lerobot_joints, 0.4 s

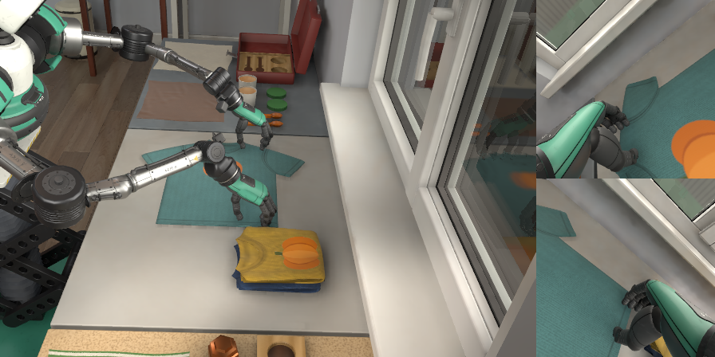R joints 80 38 -73 80 47 -63 45, 676 -174 21, -1 -1 -100, 100 1 -1, 42, tips 15 20 124, 21 75 125, 4 77 125, -12 78 122, -27 79 109. L joints 84 36 -78 80 48 -62 51, 678 148 26, 1 -1 -100, -100 0 -1, 42, tips 15 -20 124, 21 -76 125, 4 -77 125, -12 -77 122, -28 -79 109. Torso joints 177. Base. Camera 649 -1189 870, 5 81 -58, 100 -2 6
{"right_j1.pos": 80.2, "right_j2.pos": 37.9, "right_j3.pos": -72.7, "right_j4.pos": 80.4, "right_j5.pos": 47.2, "right_j6.pos": -63.0, "right_j7.pos": 45.0, "right_grip.pos": 43, "right_thumb_x.pos": 15.2, "right_thumb_y.pos": 19.7, "right_thumb_z.pos": 124.2, "right_index_x.pos": 20.6, "right_index_y.pos": 75.4, "right_index_z.pos": 125.2, "right_middle_x.pos": 4.3, "right_middle_y.pos": 77.1, "right_middle_z.pos": 125.1, "right_ring_x.pos": -12.1, "right_ring_y.pos": 77.6, "right_ring_z.pos": 121.7, "right_little_x.pos": -27.5, "right_little_y.pos": 79.0, "right_little_z.pos": 109.0, "left_j1.pos": 84.4, "left_j2.pos": 35.7, "left_j3.pos": -78.5, "left_j4.pos": 80.3, "left_j5.pos": 47.9, "left_j6.pos": -62.2, "left_j7.pos": 50.7, "left_grip.pos": 44, "left_thumb_x.pos": 15.0, "left_thumb_y.pos": -19.5, "left_thumb_z.pos": 124.4, "left_index_x.pos": 20.7, "left_index_y.pos": -76.2, "left_index_z.pos": 125.4, "left_middle_x.pos": 4.4, "left_middle_y.pos": -77.0, "left_middle_z.pos": 125.3, "left_ring_x.pos": -12.1, "left_ring_y.pos": -77.3, "left_ring_z.pos": 121.6, "left_little_x.pos": -27.6, "left_little_y.pos": -79.3, "left_little_z.pos": 109.3, "t1.pos": 176.9, "forward.pos": 0.0, "left.pos": 0.0, "turn_left.pos": 0.0}

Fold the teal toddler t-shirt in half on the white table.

{"right_j1.pos": 79.5, "right_j2.pos": 37.7, "right_j3.pos": -72.9, "right_j4.pos": 80.0, "right_j5.pos": 46.6, "right_j6.pos": -62.1, "right_j7.pos": 45.3, "right_grip.pos": 46, "right_thumb_x.pos": 15.2, "right_thumb_y.pos": 16.9, "right_thumb_z.pos": 124.3, "right_index_x.pos": 20.7, "right_index_y.pos": 75.8, "right_index_z.pos": 125.4, "right_middle_x.pos": 4.3, "right_middle_y.pos": 76.7, "right_middle_z.pos": 125.3, "right_ring_x.pos": -12.2, "right_ring_y.pos": 78.2, "right_ring_z.pos": 121.6, "right_little_x.pos": -27.4, "right_little_y.pos": 78.8, "right_little_z.pos": 109.0, "left_j1.pos": 83.7, "left_j2.pos": 35.3, "left_j3.pos": -78.6, "left_j4.pos": 79.5, "left_j5.pos": 47.3, "left_j6.pos": -61.4, "left_j7.pos": 50.8, "left_grip.pos": 46, "left_thumb_x.pos": 15.0, "left_thumb_y.pos": -17.5, "left_thumb_z.pos": 124.4, "left_index_x.pos": 20.7, "left_index_y.pos": -76.4, "left_index_z.pos": 125.4, "left_middle_x.pos": 4.3, "left_middle_y.pos": -76.7, "left_middle_z.pos": 125.3, "left_ring_x.pos": -12.1, "left_ring_y.pos": -77.1, "left_ring_z.pos": 121.6, "left_little_x.pos": -27.5, "left_little_y.pos": -79.6, "left_little_z.pos": 109.4, "t1.pos": 176.9, "forward.pos": 0.0, "left.pos": 0.1, "turn_left.pos": 0.0}
